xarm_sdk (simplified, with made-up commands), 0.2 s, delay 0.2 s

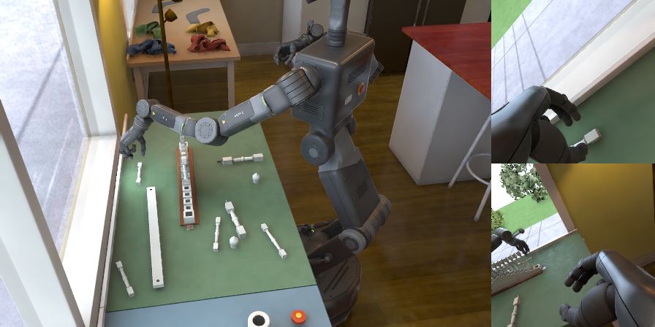R 373 -294 1076, -22 84 -50, 97 25 0, 24, tips 15 27 124, 24 66 125, 6 66 125, -10 40 66, -22 39 59. L 610 418 866, -14 -5 -99, -70 -70 14, 33, tips 15 -23 124, 24 -71 125, 6 -71 125, -10 -40 66, -21 -39 60. Base. Camera -608 1332 1893, 48 -65 -59, -81 -59 0
right.set_servo_cartesian([373.3, -294.1, 1076.1, -179.7, -60.1, 104.4])
right.set_gripper_position(215)
right.move_thumb(14.8, 27.1, 124.2)
right.move_index(23.7, 66.4, 125.2)
right.move_middle(6.3, 66.3, 125.1)
right.move_ring(-9.7, 40.0, 66.0)
right.move_little(-21.6, 39.1, 59.2)
left.set_servo_cartesian([610.3, 417.7, 865.7, 172.0, 3.4, -45.8])
left.set_gripper_position(289)
left.move_thumb(15.1, -23.1, 124.0)
left.move_index(23.8, -70.7, 125.3)
left.move_middle(6.3, -70.9, 125.1)
left.move_ring(-10.0, -39.9, 66.2)
left.move_little(-21.3, -39.0, 59.5)
base.move(0.0, 0.0, 0.0)

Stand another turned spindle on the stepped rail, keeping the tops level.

right.set_servo_cartesian([372.8, -293.8, 1076.4, -179.9, -60.0, 104.6])
right.set_gripper_position(216)
right.move_thumb(15.5, 26.5, 124.3)
right.move_index(23.7, 66.5, 125.2)
right.move_middle(6.3, 66.6, 125.2)
right.move_ring(-9.8, 40.0, 66.2)
right.move_little(-21.3, 39.1, 58.5)
left.set_servo_cartesian([610.2, 416.7, 859.6, 172.3, 3.9, -45.7])
left.set_gripper_position(287)
left.move_thumb(15.2, -23.0, 124.0)
left.move_index(23.8, -70.0, 125.3)
left.move_ring(-10.0, -40.0, 65.6)
left.move_little(-21.0, -39.0, 59.5)
